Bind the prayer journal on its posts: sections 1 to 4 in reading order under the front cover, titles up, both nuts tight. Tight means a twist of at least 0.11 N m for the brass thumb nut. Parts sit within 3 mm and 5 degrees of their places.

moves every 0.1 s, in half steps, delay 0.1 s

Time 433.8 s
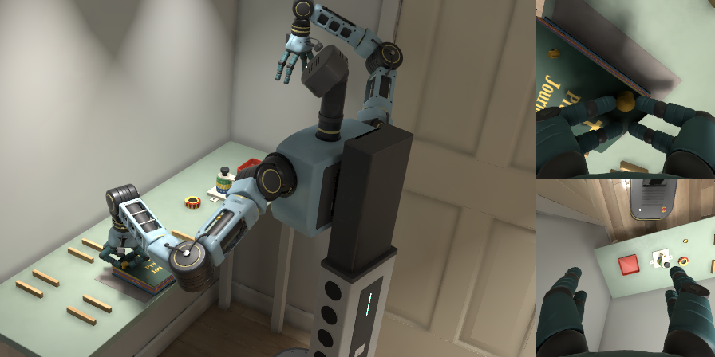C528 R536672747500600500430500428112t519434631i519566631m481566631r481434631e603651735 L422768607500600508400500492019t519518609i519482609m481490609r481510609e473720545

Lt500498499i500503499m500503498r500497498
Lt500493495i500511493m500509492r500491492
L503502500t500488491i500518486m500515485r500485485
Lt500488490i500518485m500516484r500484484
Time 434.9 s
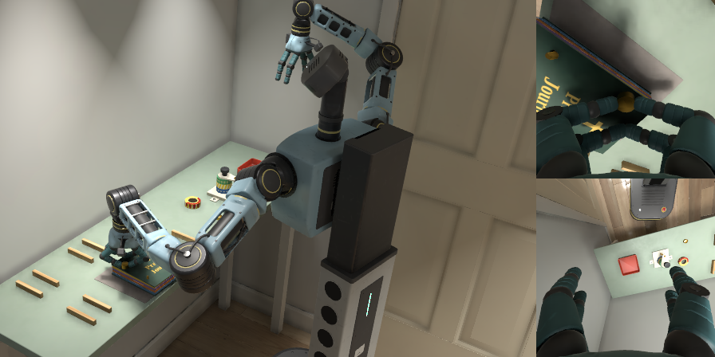C528 R536671746500600500430500428112t519434631i519566631m481566631r481434631e603651735 L422768607500600509400500495014t519515607i519485607m481495607r481505607e473720545

L510500498500550500500
L510500498499552501500
L510498498500550500500e496484496
L507498498500536500500
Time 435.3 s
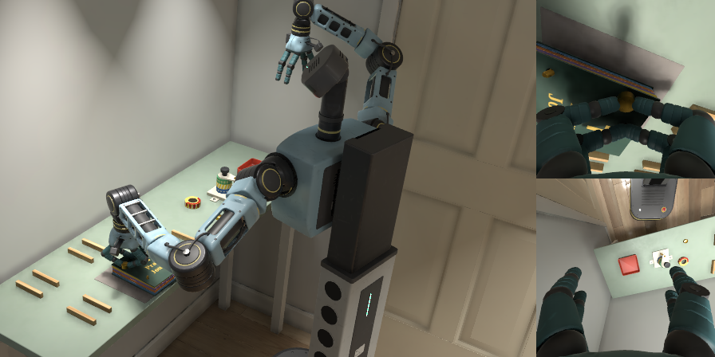C528 R536672747500600500430500428112t519434631i519566631m481566631r481434631e603651735 L424768607502600509402500521011t519514606i519487607m481496606r481504606e473719545

L505500497
hold
hold
hold
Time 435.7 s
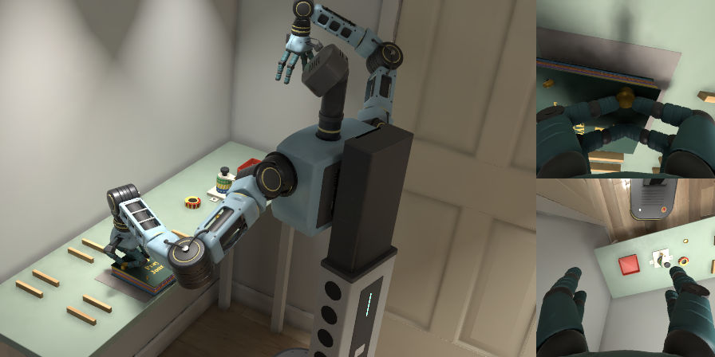C528 R536672747500600500430500428112t519434631i519566631m481566631r481434631e603651736 L425768607503600508407500536012t519514606i519486608m481495607r481505607e472717544

L501500499
hold
hold
hold
Lt500491495i500515489m500515487r500485487
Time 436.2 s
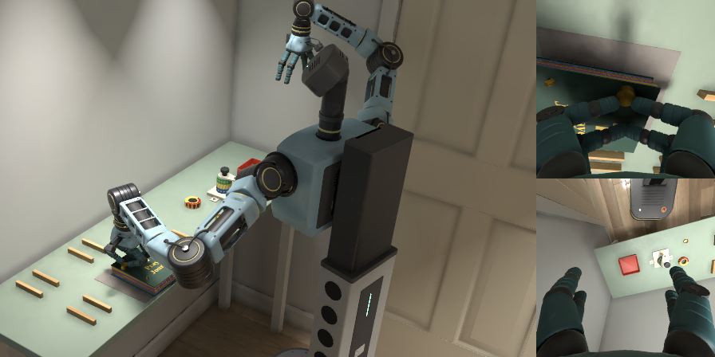C528 R536672747500600500430500428112t519434631i519566631m481566631r481434631e603651736 L425767607503600508407500537009t519513606i519487606m481495607r481505607e472717544

Lt500493496i500512491m500513489r500487489
Lt500495498i500509495m500509493r500492493
L500506494t500498499i500503498m500502497r500498497
L498506493t500501500i500499500m500497500r500503500
Lt500503500i500497500m500495499r500505499
Lt500505500i500495500m500494499r500506499
